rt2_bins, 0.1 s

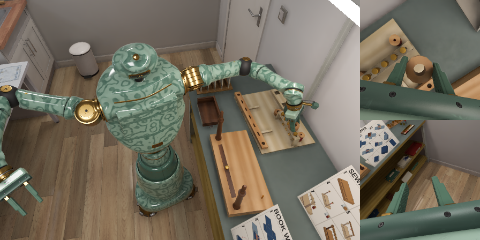R 363 -495 393, 77 36 -53, 42 -91 0, 46. L 380 653 201, 30 17 -94, 49 -87 0, 47. Base. Camera 821 -115 1173, -58 21 -79, 40 92 -4

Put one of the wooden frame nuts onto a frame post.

0 128 128 128 128 128 128 147 135 113 137 129 128 115 167 128 128 128
